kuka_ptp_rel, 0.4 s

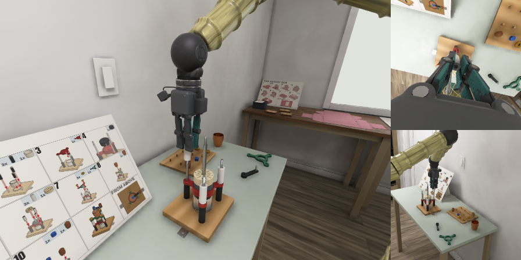R joints 119 31 37 96 -63 -53 77, 790 -213 213, 0 0 -100, -54 -84 0, 14. Torso joints 751. Base. Camera 769 244 423, 0 -94 -35, -100 -1 3

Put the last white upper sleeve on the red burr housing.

PTP_REL {A1 -0.64, A2 -0.27, A3 -0.35, A4 -0.24, A5 -0.20, A6 0.74, A7 0.04}
GRIP(8.0)
